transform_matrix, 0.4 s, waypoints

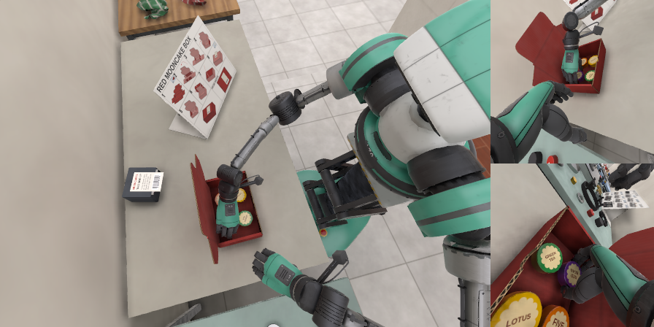R 574 43 807, 29 -2 -96, 5 100 -1, 50, tips 16 17 124, 20 82 126, 4 81 124, -13 76 122, -28 78 110. L 455 222 940, 2 0 -100, -65 76 -1, 80, tips 15 1 125, 21 -95 125, 4 -94 125, -12 -95 122, -27 -96 107. Base. Camera 518 201 1639, -7 -40 -91, -97 23 -3
right matrix: -0.957 0.051 0.286 0.574 0.047 0.999 -0.020 0.043 -0.287 -0.006 -0.958 0.807; gripper: 0.050; thumb: 0.016 0.017 0.124; index: 0.020 0.082 0.126; middle: 0.004 0.081 0.124; ring: -0.013 0.076 0.122; little: -0.028 0.078 0.110
left matrix: -0.764 -0.645 0.015 0.455 -0.645 0.764 -0.002 0.222 -0.010 -0.011 -1.000 0.940; gripper: 0.080; thumb: 0.015 0.001 0.125; index: 0.021 -0.095 0.125; middle: 0.004 -0.094 0.125; ring: -0.012 -0.095 0.122; little: -0.027 -0.096 0.107
base: 0.000 0.000 0.000

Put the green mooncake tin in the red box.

right matrix: -0.959 0.042 0.282 0.574 0.038 0.999 -0.019 0.043 -0.282 -0.008 -0.959 0.803; gripper: 0.054; thumb: 0.016 0.014 0.124; index: 0.020 0.085 0.126; middle: 0.004 0.084 0.125; ring: -0.013 0.079 0.122; little: -0.028 0.081 0.109
left matrix: -0.767 -0.642 0.016 0.454 -0.642 0.767 -0.005 0.223 -0.009 -0.014 -1.000 0.939; little: -0.027 -0.096 0.106
